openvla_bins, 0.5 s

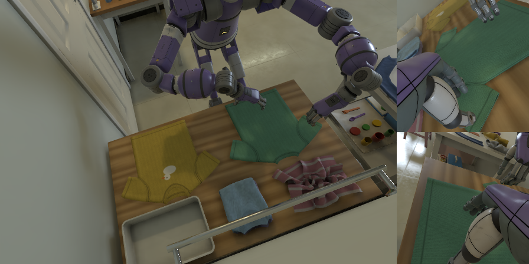R 227 -130 988, 13 36 93, 99 1 -14, 96, tips 15 -12 123, 21 106 124, 4 106 125, -13 107 122. L 492 -62 915, 11 49 86, 94 -33 6, 34, tips 15 -22 125, 21 -71 126, 4 -71 125, -12 -72 122. Base. Camera 872, -11 -49 -86

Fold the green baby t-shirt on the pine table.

195 76 130 106 106 86 255 128 128 128 128 128 128 128 128 128 128 128 128 128 128 128 128 128 128 89 128 128 128 128 128 128 128 128 128 128 128 128 128 128 128
